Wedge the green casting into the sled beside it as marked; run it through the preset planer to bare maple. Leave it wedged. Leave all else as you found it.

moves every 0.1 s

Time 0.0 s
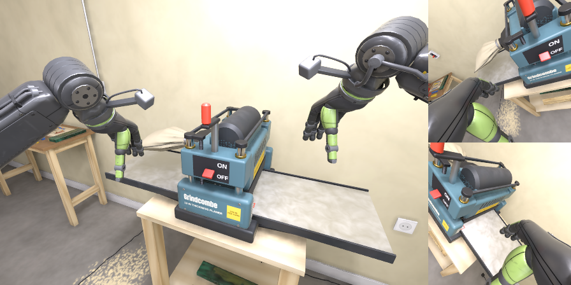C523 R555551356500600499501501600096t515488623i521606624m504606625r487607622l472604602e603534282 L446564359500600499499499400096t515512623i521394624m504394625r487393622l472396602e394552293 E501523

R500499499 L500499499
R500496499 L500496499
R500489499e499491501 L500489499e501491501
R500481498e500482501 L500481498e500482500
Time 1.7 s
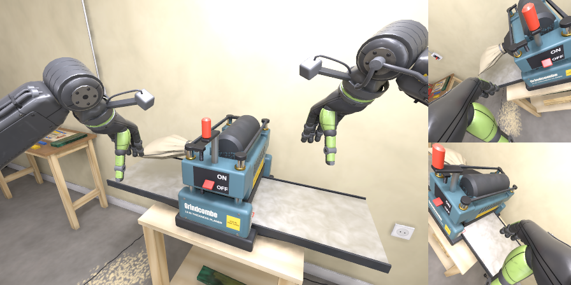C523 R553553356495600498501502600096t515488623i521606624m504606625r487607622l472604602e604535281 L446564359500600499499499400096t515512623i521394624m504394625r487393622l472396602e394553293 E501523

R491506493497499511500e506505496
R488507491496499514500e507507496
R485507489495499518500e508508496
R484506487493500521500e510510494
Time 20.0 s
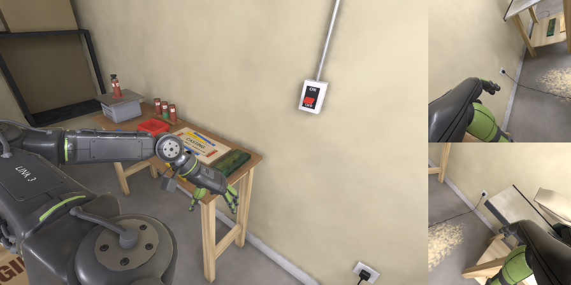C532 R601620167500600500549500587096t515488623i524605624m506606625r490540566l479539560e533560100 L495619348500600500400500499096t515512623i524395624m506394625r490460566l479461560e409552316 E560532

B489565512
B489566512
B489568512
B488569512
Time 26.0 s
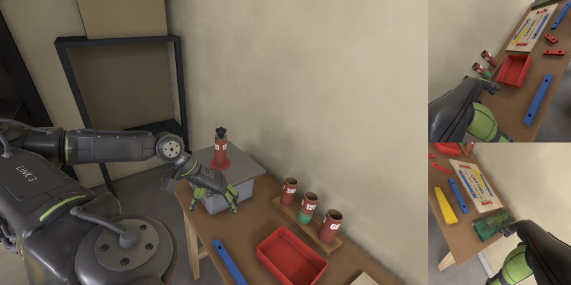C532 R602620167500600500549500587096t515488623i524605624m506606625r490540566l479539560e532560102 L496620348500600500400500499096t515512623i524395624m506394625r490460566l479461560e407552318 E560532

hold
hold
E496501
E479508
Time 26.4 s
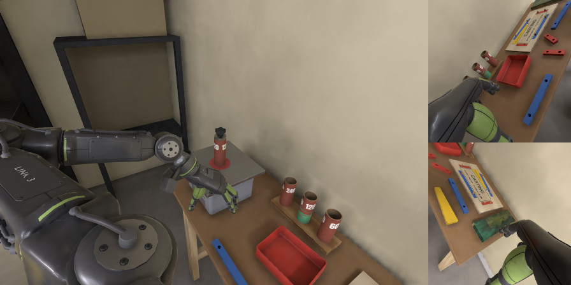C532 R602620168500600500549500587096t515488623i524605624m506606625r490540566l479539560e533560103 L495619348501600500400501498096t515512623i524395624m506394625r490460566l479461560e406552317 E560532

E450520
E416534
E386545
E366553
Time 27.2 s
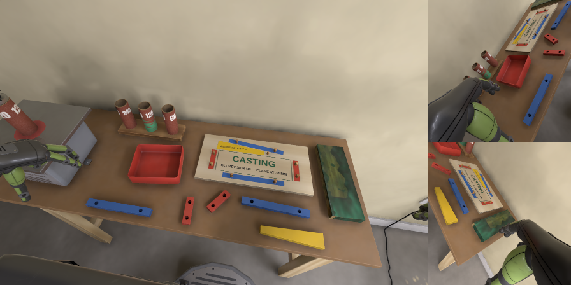C553 R608612277500600500460500592096t515488623i524605624m506606625r490540566l479539560e617552183 L399611301500600501441501419096t515512623i524395624m506394625r490460566l479461560e370544212 E507553

E452519
hold
hold
hold
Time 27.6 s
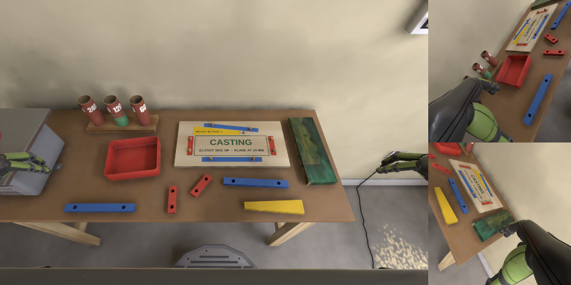C556 R601611290500600500450500586096t515488623i524605624m506606625r490540566l479539560e622551197 L391610290500600501450501413096t515512623i524395624m506394625r490460566l479461560e373543198 E500556

hold
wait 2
Rt500508501i500489501m500492500 L511514503500492500500t500492501i500511501m500508500
Rt500512501i500485501m500488500 L522527505499485500500t500488501i500515501m500512500
Rt500512501i500487500m500488500 L524531507499483500500t500488501i500513500m500512500e491496520
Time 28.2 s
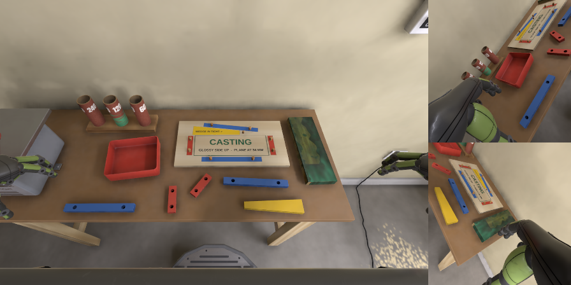C556 R601611290500600500450500586088t515495624i524595626m506600625r490540566l479539560e622551198 L396616290500600500460500408088t515505624i524405626m506401625r490460566l479461560e372540201 E500556

Rt500512500i500489500m500488500 L519529510500483500500t500488500i500511500m500512500e490515518
Rt500513500i500488500m500488500 L515529513501482499500t500487500i500512500m500512500e489526518
Rt500513500i500494500m500488500 L513532517500481499500t500487500i500506500m500512500e487532527
Rt500505500i500495500m500495500 L515533517500482500500t500495500i500505500m500505500
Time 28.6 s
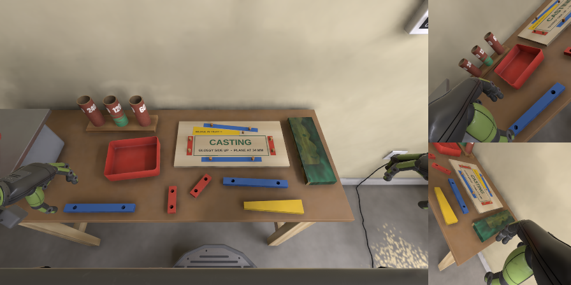C556 R601611290500600500450500586058t515510624i524582625m506585625r490540566l479539560e622551198 L403630295501600499485499401058t515490624i524418625m506416625r490460566l479461560e367550211 E500556

Rt500504500i500498500m500495500 L517531511500485501500t500496500i500502500m500505500
Ri500497500m500499500 L521528500501490501500i500503500m500501500e492507539
Rt500511499i499494499m500494499r500500498l500500498 L523527488t500489499i499506499m500506499r500500498l500500498e494500537
Rt500502500i500498500m500498500r501500500l501500500 L520522484t500498500i500502500m500502500r501500500l500500499
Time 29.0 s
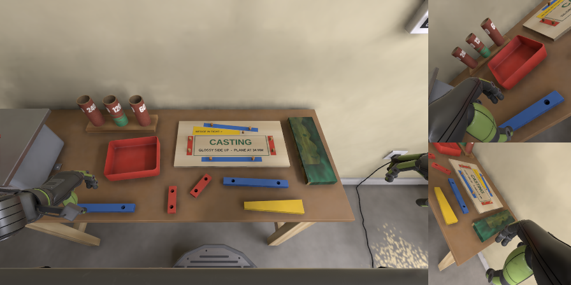C556 R601611290500600500450500586049t515515624i524578625m506580625r490540566l479539559e622551197 L412643295500600500500500400049t515485624i524422625m506420625r490460566l479461560e363554226 E500556

Rt500499500i500501500r500500501 L511510491t500501500i500499500r500500501
Rr500500501l500500501 Lr500500501l500500501
hold
hold
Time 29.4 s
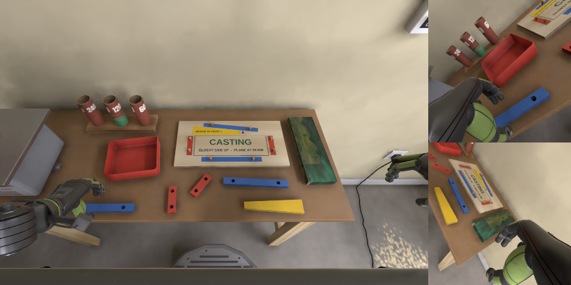C556 R601611290500600500450500586050t515514624i524579625m506579625r490540566l478539560e622551197 L415645292500600500500500400050t515486624i524421625m506421625r490460566l478461560e363555230 E500556

L499500501
hold
R500500502 L499500501
R500500503
hold
R500500501
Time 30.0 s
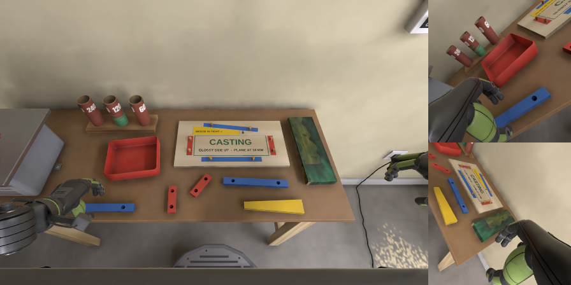C556 R601611291500600500450500586050t515514624i524579625m506579625r490540566l478539560e622551198 L414645293500600500500500400050t515486624i524421625m506421625r490460566l478461560e363555230 E500556

hold
L500500501t500495500i500505500m500505500
L499505501500499499500t500494500
L498510501i500505500m500505500
L498513501t500496500i500504500m501503500
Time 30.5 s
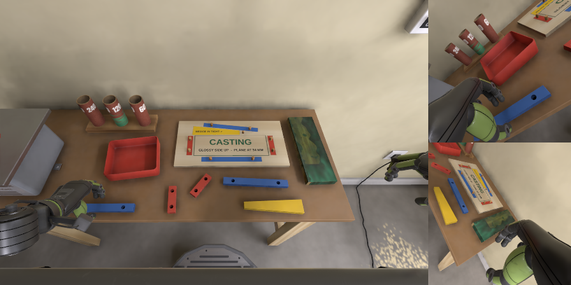C556 R601611291500600500450500586050t515514624i524579625m506579625r490540566l478539560e622551198 L414648293501600500501500400039t515481624i524426625m506426625r490460566l478461560e363555232 E500556

L499514502t500494499m500503499l501500499
L500513501t500498500m500501500l501500500
L500512501t500494499i500503499m500504499r500500499l501500499
L500508500t500502500i500499500m500499500r500499500l500501500
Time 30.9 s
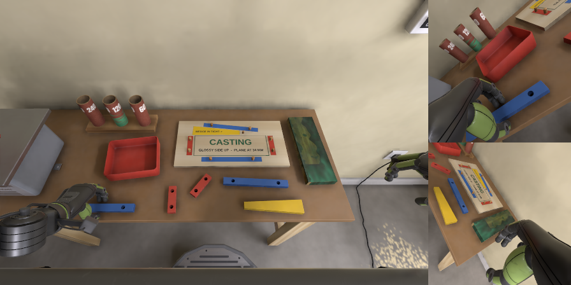C556 R601611291500600500450500586050t515514624i524579625m506579625r490540566l478539560e622551198 L414654293501600500501500400032t515476624i524429625m506430625r490460566l479461559e363557237 E500556

Lt500501500i500500501m500499500r500500501
Lt500503501i500499501m500498501r500500501l500500501
hold
Lt500498501i500505500m500504500
Lt500496501m500505500
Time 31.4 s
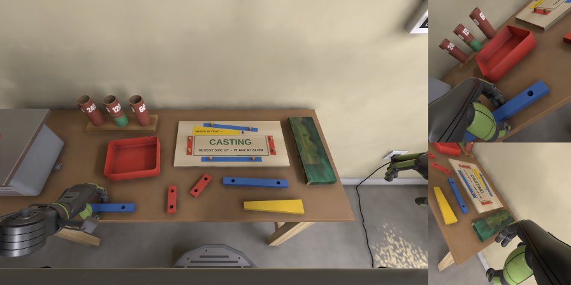C556 R601611291500600500450500586050t515514624i524579625m506579625r490540566l478539560e622551198 L414654293501600500501500400033t515477624i524429626m506428625r490460567l479461560e363557238 E500556

Lt500496500i500506500m500505500
Lt500495500i500506500m500505500
Lt500494500i500506500m500505500
Li500506500m500505500
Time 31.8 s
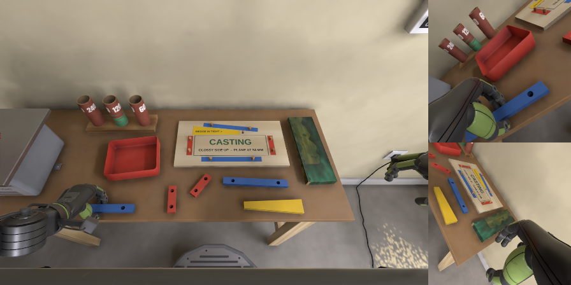C556 R601611291500600500450500586050t515514624i524579625m506579625r490540566l478539560e622551198 L414654293501600500501500400023t514474625i524437626m506435625r490460567l479461560e363557238 E500556

Lt501493500i500506500m500505500
Lt501496499i500501499m500505500
Lm500505500
Lt501491498i499504499m500501499
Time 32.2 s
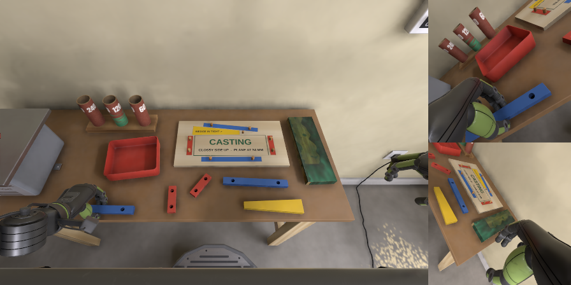C556 R601611291500600500450500586050t515514624i524579625m506579625r490540566l478539560e622551198 L414654293501600500501500400020t514475625i524440625m506440626r490460567l479461560e363557238 E500556

Lt501484497i499508499m500503498r500500498l500500498
Lt502477494i499510498m500505497r500500497
L498501502t502477494i499510497m500507497l501500497
L497491503t502477493i498511496r500500497
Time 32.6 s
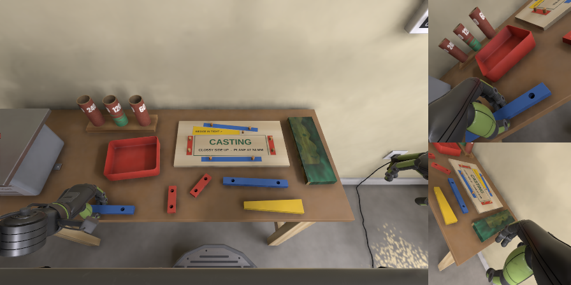C556 R601611291500600500450500586050t515514624i524579625m506579625r490540566l478539560e622551198 L414654293501600500501500400017t514472625i524441626m507440625r490460564l479461558e363557238 E500556

L496479505r500500497l501499497e499492483
L491471509m499508496r500500497
L485469514t504479494m499509496r500500497l500500498
L484469518r500500497l500500498
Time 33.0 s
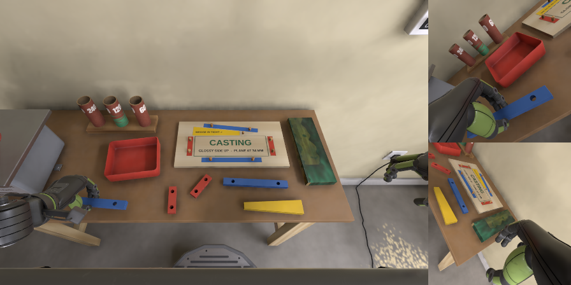C556 R601612291500600500450500586050t515514624i524579625m506579625r490540566l478539560e622551198 L410644296500600500501500400016t513472625i524441626m507439625r490460561l479460555e363554228 E500556

L487469519
L497473521t503483495m499510496r500499497l500499498
L508479524
L526488528500501500500
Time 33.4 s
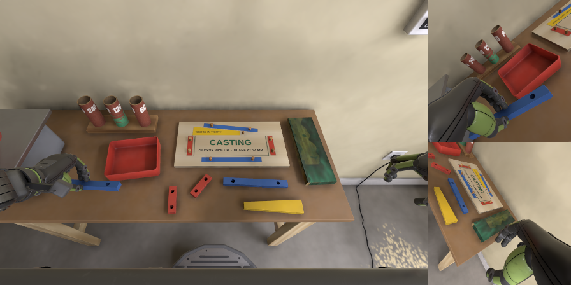C556 R601611291500600500450500586050t515514624i524579625m506579625r490540566l478539560e622551198 L409633305501600500501500400011t514468624i524443625m506440626r490459558l479459552e363553228 E500556

L540495531m499510495r499499499l500499499
L552498530500501500500e507519568
L558499526500502500500
L559500517500502500500t502484495r500499499l500500499
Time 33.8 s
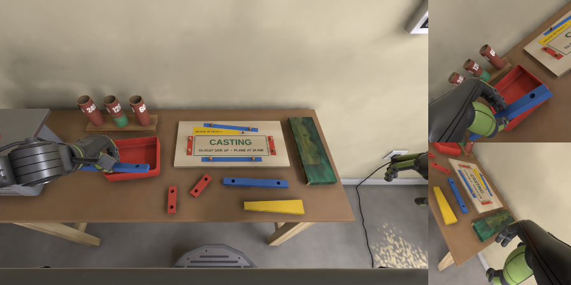C556 R601611291500600500450500586050t515514624i524579625m506579625r490540566l478539560e622551198 L429631317501600500499500400011t515468624i524443625m506440626r490458557l478458552e366559254 E500556

L556498512
L552499510500502500500e529515556
L547500514e530511550
L544500522500502500500e535509547
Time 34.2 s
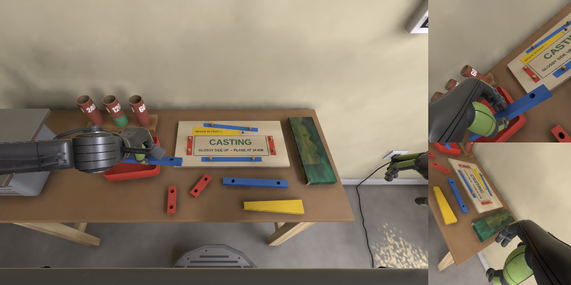C556 R601611291500600500450500586050t515514624i524579625m506579625r490540566l478539560e622551198 L452631323500600500496500400011t514468624i524443625m506440626r490458556l478459551e377566279 E500556

L543499529e538508543
L543499532500502500500e540506539
L543499532e541504535
L543499533501502500500e542504531
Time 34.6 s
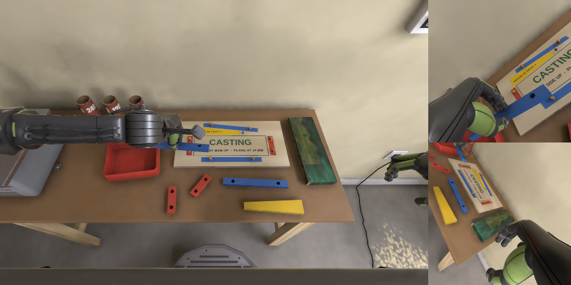C556 R601611290500600500450500586050t515514624i524579625m506579625r490540566l478539560e622551197 L471631336500600499494499400011t514468624i524443625m506440626r490458556l478459551e394569296 E500556

L543498532501502499500e542504526
L543499532e543502523
R499499499 L543499532500502500500
L542498533501502500500
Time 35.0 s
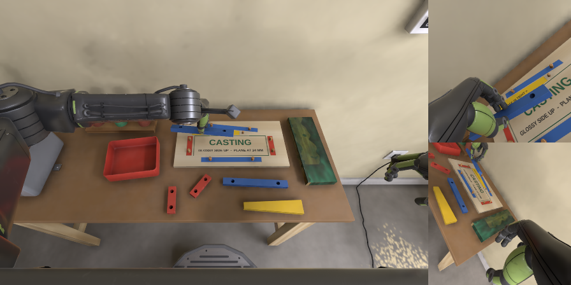C556 R601611290500600500450500586050t515514624i524579625m506579625r490540566l478539560e621551197 L490631350500600499491499400011t514468624i524443625m506440626r490458556l478459551e413570307 E500556

L542498532501502499500
L538500528
L532502524501502500500
L522507518t501484495m500511494r500499500e531501504
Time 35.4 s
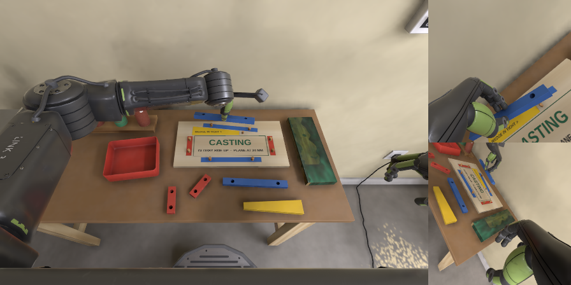C556 R601611290500600500450500586050t515514624i524579625m506579625r490540566l478539560e621551197 L507631363500600499489499401011t514468624i524443625m506440626r490458556l478459551e432571311 E500556

L515512512
L507518507
L502522502
L499523500
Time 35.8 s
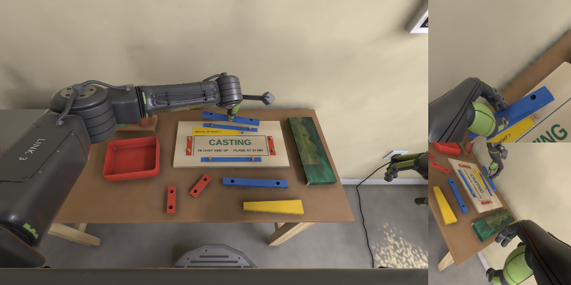C556 R601611290500600500450500586050t515514624i524579625m506579625r490540566l478539560e621551197 L511639367500600500488500401011t514468624i524443625m507439626r490457556l478459551e439575311 E500556

L500521499
L499513499
hold
hold
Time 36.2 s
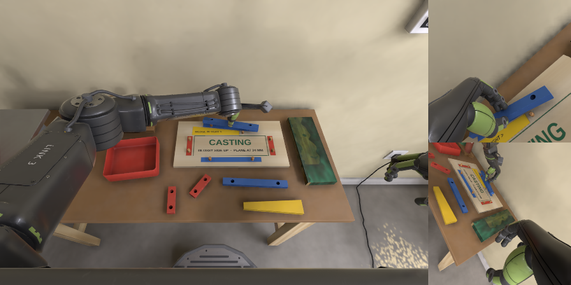C556 R601611290500600500450500586050t515514624i524579625m506579625r490540566l478539560e621551197 L512645367500600500488500401011t514468624i524443625m507439626r490457556l478459551e440578310 E500556

hold
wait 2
L498498498t503485496m499512494
hold
hold
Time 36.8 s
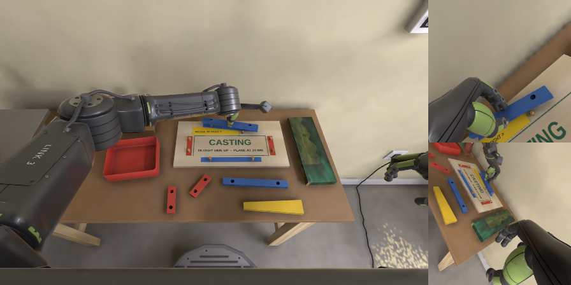C556 R601611290500600500450500586050t515514624i524579625m506579625r490540566l478539560e621551197 L511645366500600500488500401011t514468625i524443625m507440626r490457556l478459551e440578310 E500556

hold
L499501500499499492500
L499504500498499486500
L498505500499499489500
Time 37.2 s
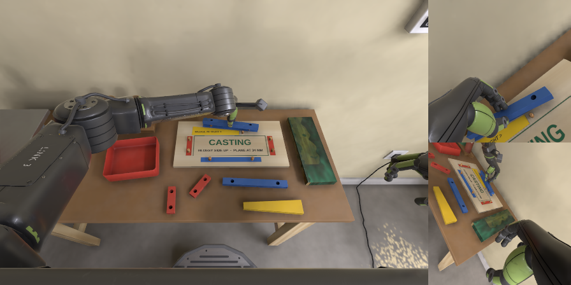C556 R601611290500600500450500586050t515514624i524579625m506579625r490540566l478539560e621551197 L511645367510599499489500401009t515468625i523447624m507439626r490457556l478459551e436580309 E500556

L499506499t502485495i499504499m499513493
L500509498
L500513498499500500500i500501499e504503499
L499517497t501487496i500502499
